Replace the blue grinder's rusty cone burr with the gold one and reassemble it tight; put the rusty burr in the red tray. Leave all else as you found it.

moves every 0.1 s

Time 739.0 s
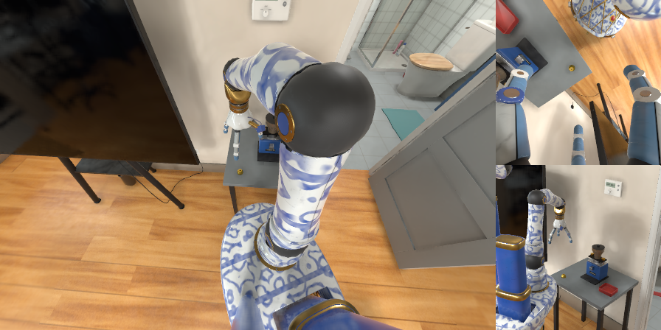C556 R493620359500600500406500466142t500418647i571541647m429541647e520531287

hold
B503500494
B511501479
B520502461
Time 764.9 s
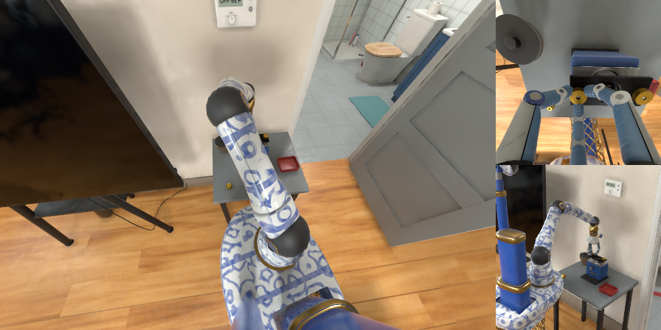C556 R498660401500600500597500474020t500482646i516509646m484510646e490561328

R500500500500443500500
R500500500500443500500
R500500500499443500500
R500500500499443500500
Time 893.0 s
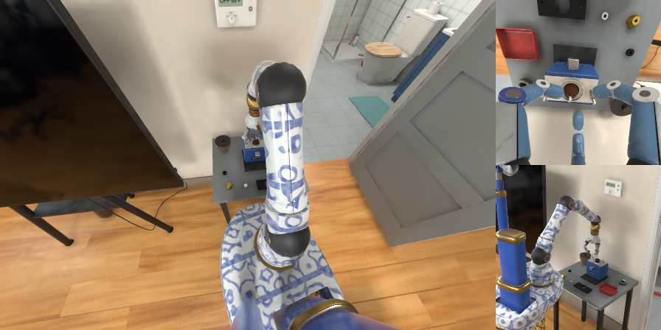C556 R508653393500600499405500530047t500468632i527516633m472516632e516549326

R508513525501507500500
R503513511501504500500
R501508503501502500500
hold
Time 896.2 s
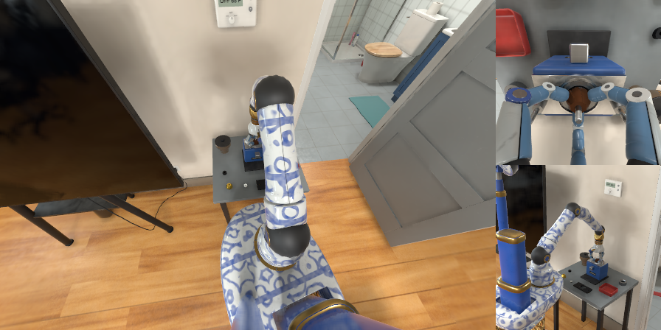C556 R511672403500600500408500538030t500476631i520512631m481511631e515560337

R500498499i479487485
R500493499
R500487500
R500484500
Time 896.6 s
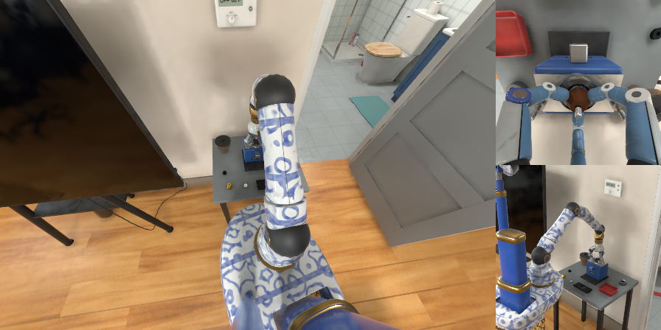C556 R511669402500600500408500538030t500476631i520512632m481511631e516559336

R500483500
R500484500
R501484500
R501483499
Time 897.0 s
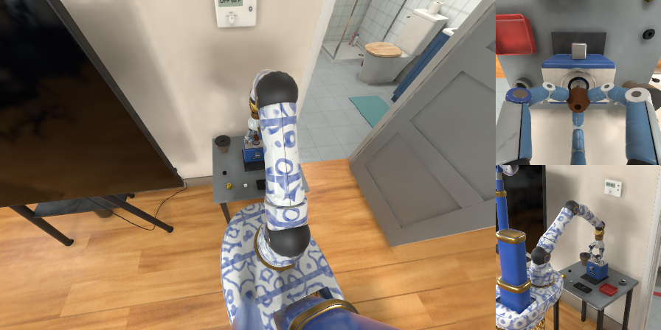C556 R511663403500600500408500538030t500476632i520512632m481511631e516556334

R502482499
R504480498
R514481494501500500500
R526484490502500500500
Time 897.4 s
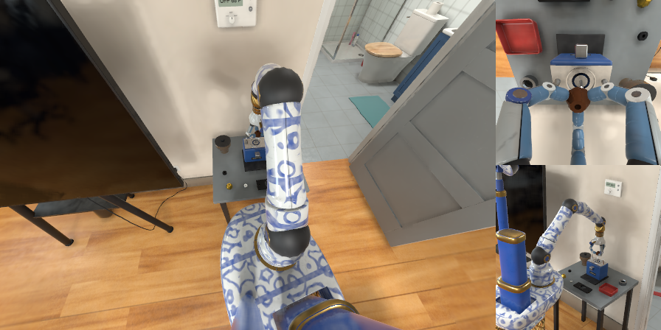C556 R512656402500600501408500538030t500476632i520512632m481511631e518552330

R538490485503500501500
R545497483503500501500
R549501481502500500500
R549505482502499500500
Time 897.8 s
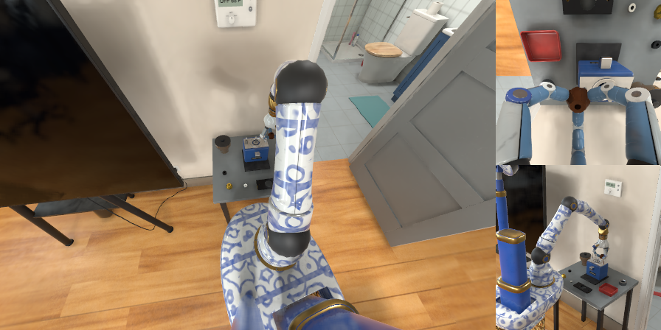C556 R532653395499600505408497538030t500476632i520512632m481510631e526546323

R545516483502499500500e516498496
R539529485502500500500
R532538487503500500500
R528543489503500500500t500515490i480487484
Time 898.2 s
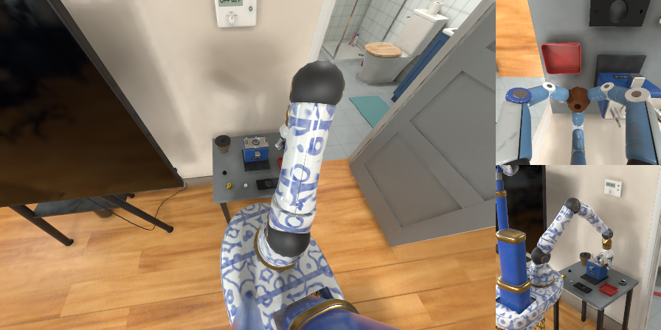C556 R547661389498600508407495537030t500476632i520512632m481510631e534547324

R523543491503500500500
R519542492
R514536494502500500500
R510529496502500500500
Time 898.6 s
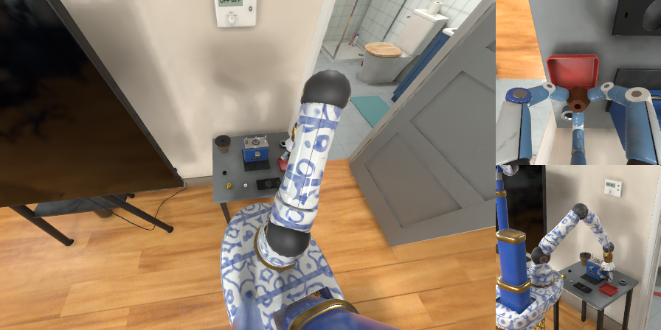C556 R557681386498599512407493537030t500476632i520511632m481510631e542554331

R505520497
R502513499501500500500
R501506500
hold
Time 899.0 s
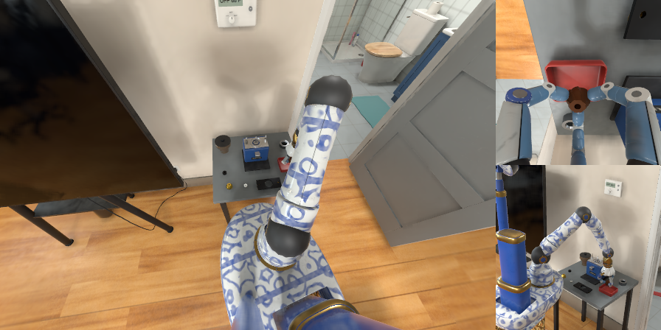C556 R559688385498599513407493537030t500476632i521511632m481511631e545558333

hold
Rm519489486
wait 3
R501506502501499500500
R502513503501498500500
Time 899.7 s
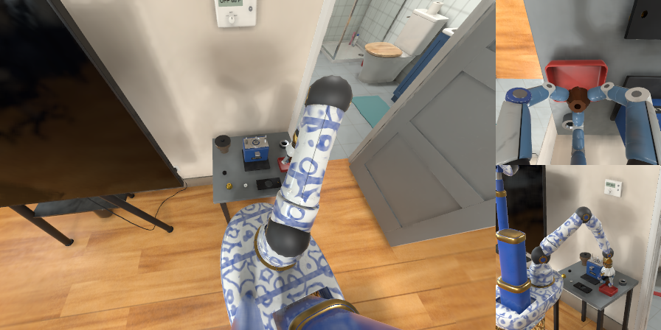C556 R559689385498599514407493536030t500476632i520511632m481511631e546559334

R502518502
R501520501500499500500
R500520501
R500518500
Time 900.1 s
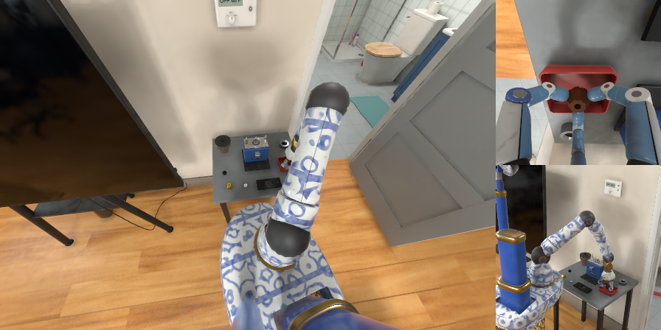C556 R559697386497599514406493534030t500476632i520511632m481510631e549565338

R500514499
R500509500
R500505500
R500501500
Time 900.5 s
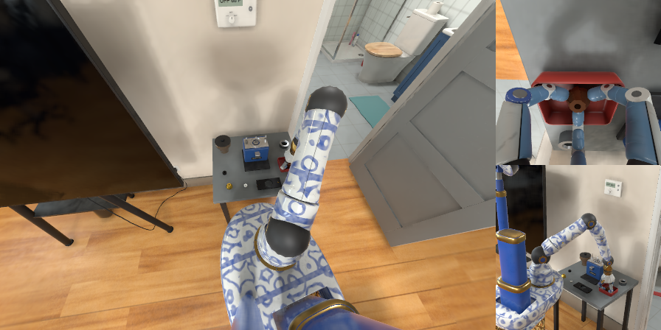C556 R559702386497599514406493534030t500476632i521511632m481510631e550568340

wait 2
Rt500508495i489492493m510494494
Rt500501500i499500500m501500500
Rt500499500i501500500m499500500
Rt500498500i501501500m499501500
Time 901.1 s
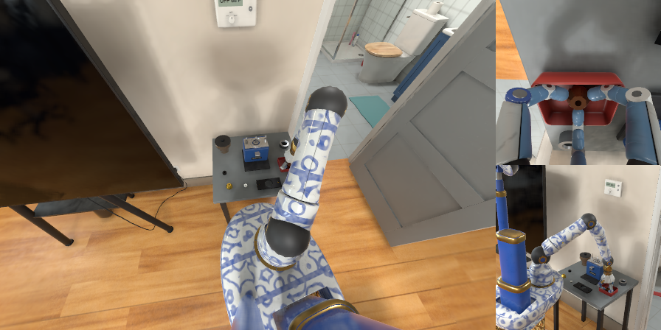C556 R559702386497599514406493534030t500475632i521511632m481511632e550568340

Rt500497500i502501500m498501500
Ri502502500m497502500
hold
Ri501501500m497502501
Rm497502501
Rm497502501
Ri501501501
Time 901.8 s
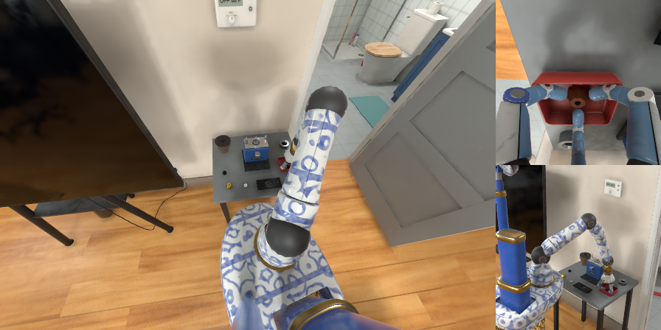C556 R559702386497599514406493534036t500473632i522513632m477513632e550568340

Rm497502501
Rt500498501i502501501
R500497500
R500492500
R500486500m501500501
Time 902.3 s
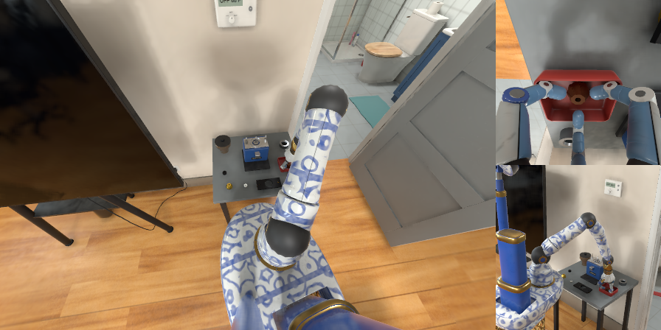C556 R559699386497599514406493534040t500472633i524514633m475514632e549566339

R500483500t500501500i499500500m501499500
R500481499t500496500i503502500m497502500
R499480499
R496473499499501500500t500497500m497502500
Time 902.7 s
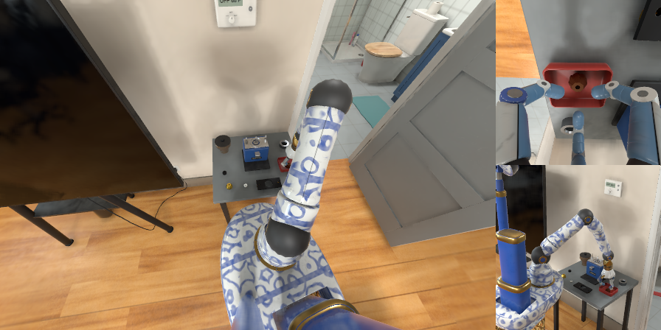C556 R559691386497599514406493534046t500468633i526515633m473515633e548561335

R490465497498502500500
R482459493498503500500e473472480
R475456490498503500500
R469458487498503500500
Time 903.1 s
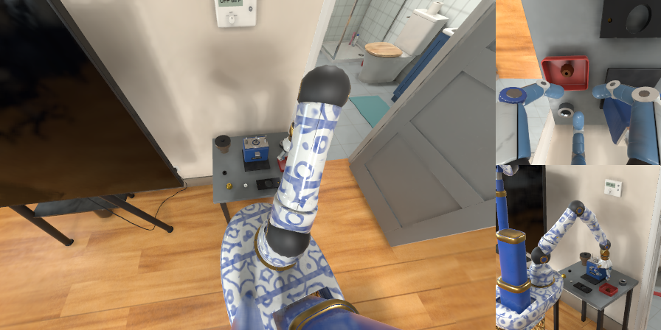C556 R552676383498599513408493538047t500468633i527515633m473516633e538550327

R465462485497502500500
R459471484497502500500
R454484482497503500500
R450494480497503501500
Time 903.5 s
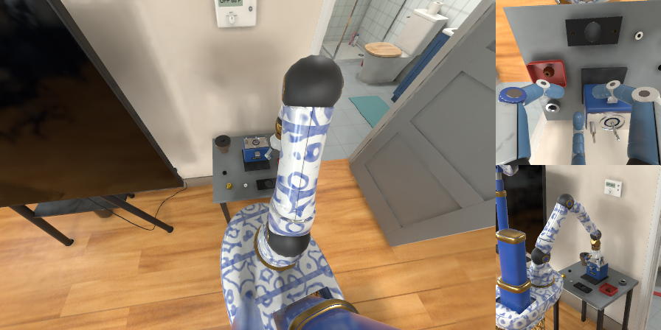C556 R533663375499600509409495542047t500468633i527516633m473516633e527541316

R449499480498503501500
R449503480498503500500
R450508480498502500500
R452514481497502500500
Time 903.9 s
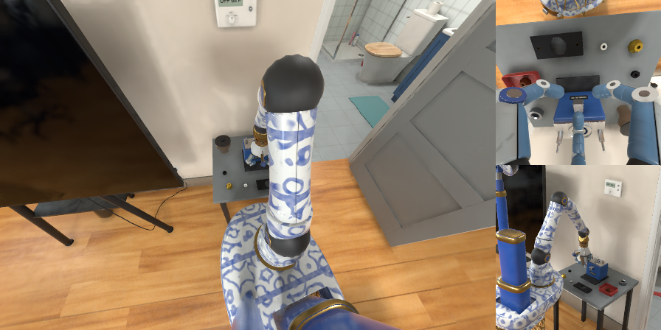C556 R512666367500600507411496546047t500468633i527516633m473516633e517539311

R454521481497503501500
R456527483498503501500
R457530483498502500500
R458530483498502500500
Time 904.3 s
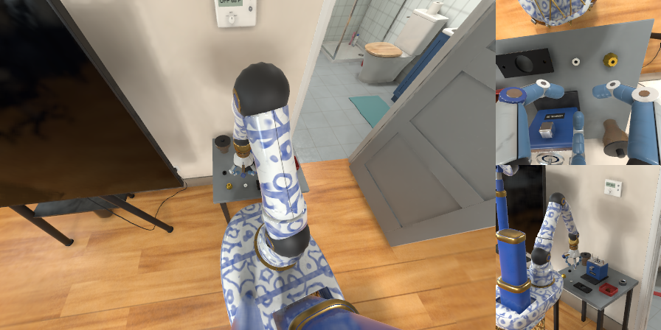C556 R493677359500600503413499549047t500468633i527516633m473516633e506544316

R458530483499503500500
R461531484499503501500
R465531486498502501500
R475527490
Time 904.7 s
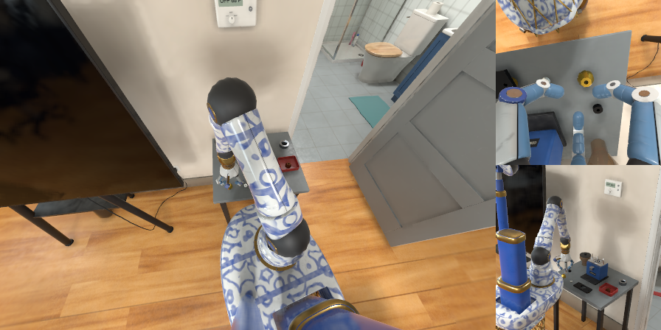C556 R477690352500600501415500553047t500468633i527516633m473516633e493552320

R486521495499501500500
R495513497
R498506499500501501500
hold
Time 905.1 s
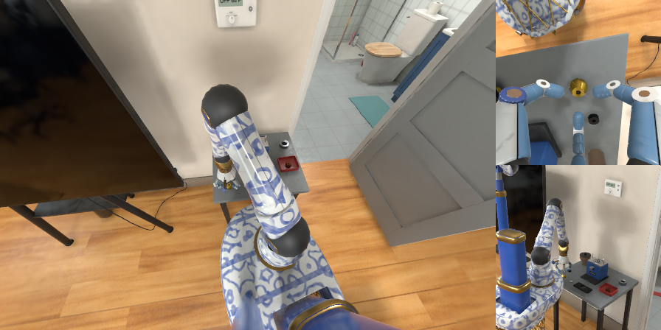C556 R475695351500600500416500554047t500468633i527516633m473516633e488557323

hold
hold
hold
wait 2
R500507501
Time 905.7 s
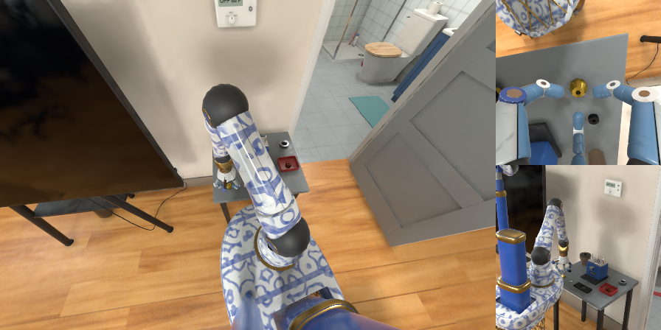C556 R475696351500600500416500554047t500468633i527516633m473516633e489557323

R501515502
R501519502
R500519501
R500516500
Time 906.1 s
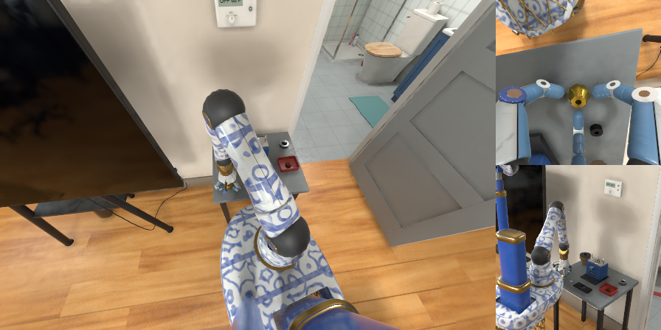C556 R475704352500600500416500554047t500468633i527516633m473516633e487563328

R500512499
hold
R500501500
Ri501501500
Rt500502500i498499500m502499500
Rt500504500i496498500m504498500
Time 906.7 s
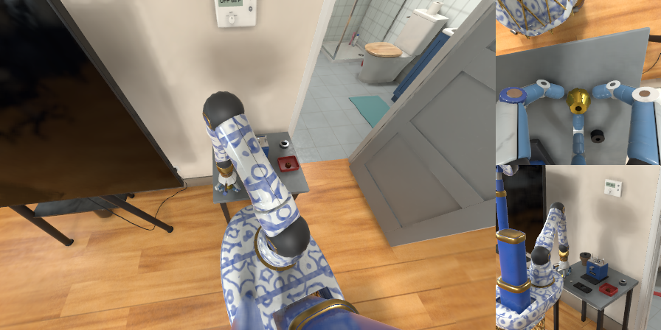C556 R475706352500600500416500554045t500469633i526515632m474515632e486565329

hold
Rt500503500i496498500m504498500
Rt500505500i496498500m504498500
Rt500505500i496498500m504498500
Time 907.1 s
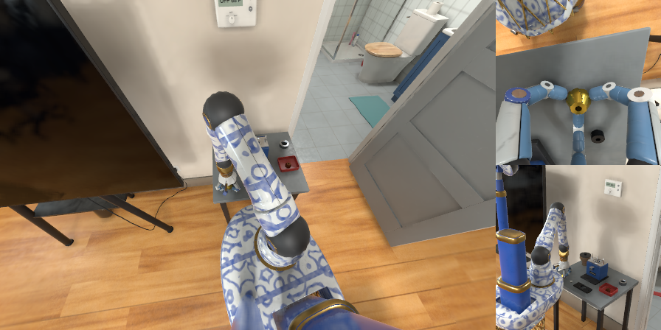C556 R475706352500600500416500554034t500475632i522513632m478513632e486565329

Ri496498500m504498500
Rt500498500i501500500m504498500
Rt500504497i492495496m507495496
Rt500511493i484491489m515491489
Rt500514492i481489486m517490487
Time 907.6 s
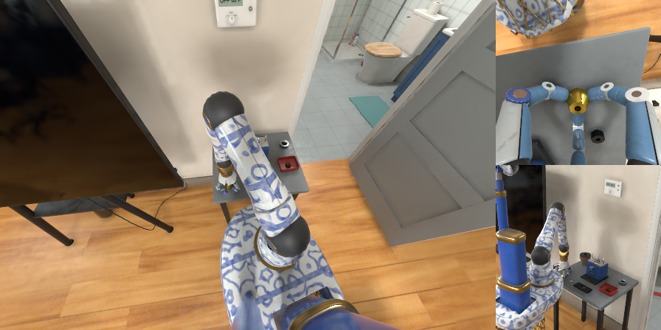C556 R475706352500600500416500554030t500476632i520511632m481511632e486565329

Rt500511495i485492491m514493491
Ri486492491
hold
R500500500t500510494i486491491
R500499500
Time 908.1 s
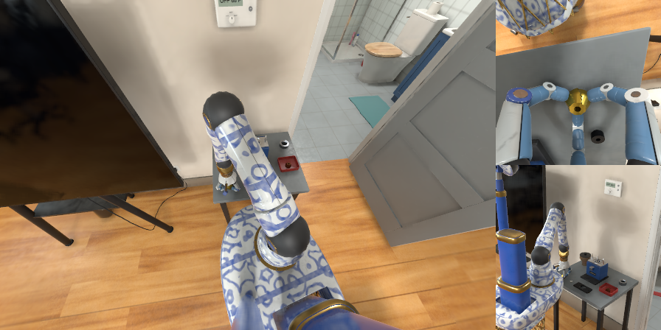C556 R475706352500600500416500554029t500476632i519512631m481510631e486565330

R500495500
R500489500
R501482500
R502476502500499500500
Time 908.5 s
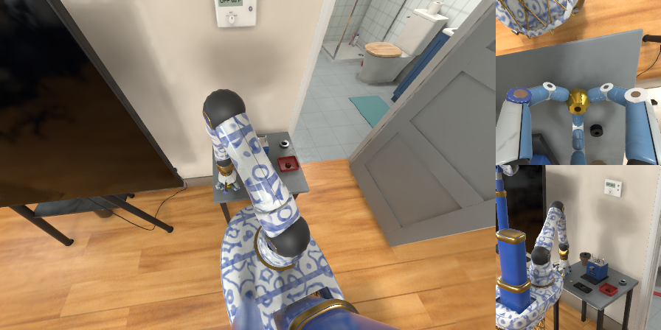C556 R475702352500600500416500554029t500477632i519512631m481511631e488562327

R504469506500498500500t500512493i485489489m516492489e507479483
R508463511500498499500t500513492i483488487m518491487e512476482
R512458517500497499500t500515491i481487485m520490485e519476484
R517456524499497500500e523478486
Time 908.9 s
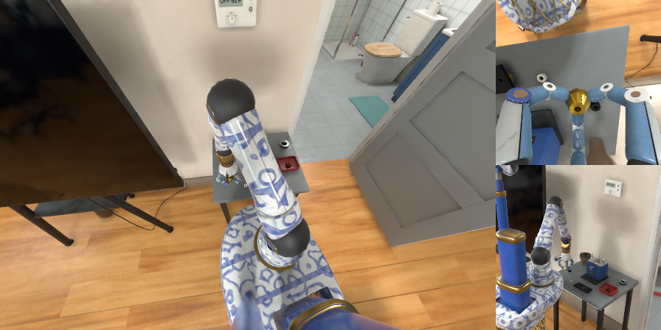C556 R477689355500600501414500552029t500477632i519512631m481511631e494552320

R519455527499497500500e523481487
R519455528500497500500
R520456528
R521458529500498499500
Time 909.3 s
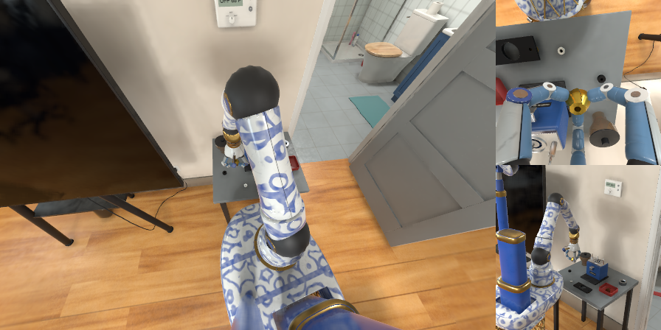C556 R485670366499600500412499548029t500477632i519512631m481511631e503544315

R522462532500497499500
R524467536500497500500
R528476540500497500500
R530486543500497500500
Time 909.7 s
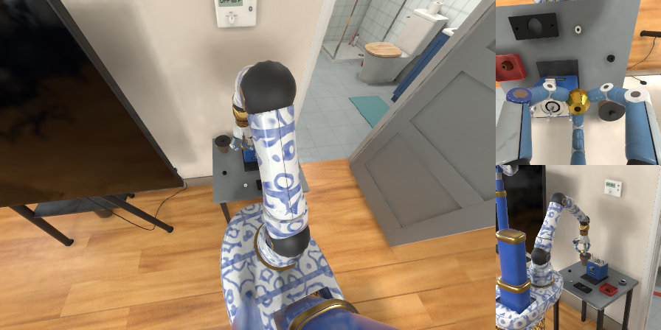C556 R496653383500600500410500544029t500477632i519512631m481511631e509544317

R530495543500497500500
R529501540500497499500
R524508532
R516514523501498500500
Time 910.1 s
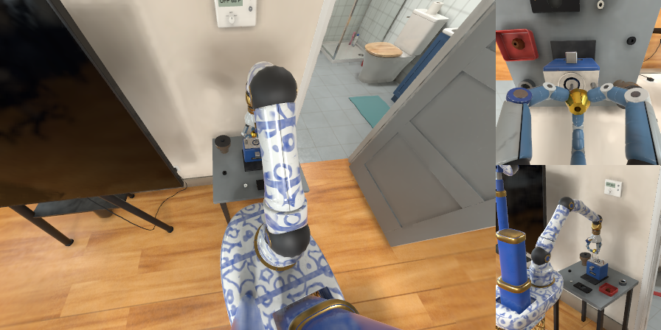C556 R507653398500600499408501540029t500477632i519512631m481511631e513551328

R509515513
R504512505501499500500
R500506501
Ri481486485
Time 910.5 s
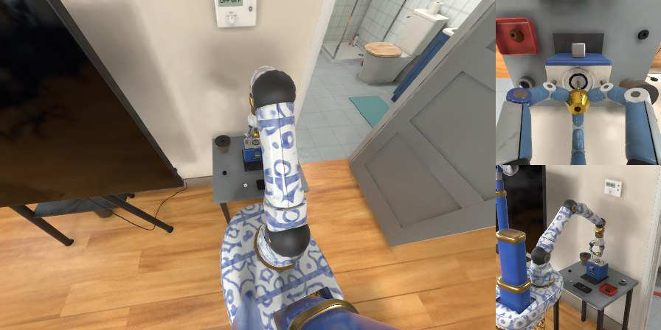C556 R511659403500600500408500538029t500477632i519512631m481511631e514555332

hold
hold
R500500500
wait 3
R500502499499500499500
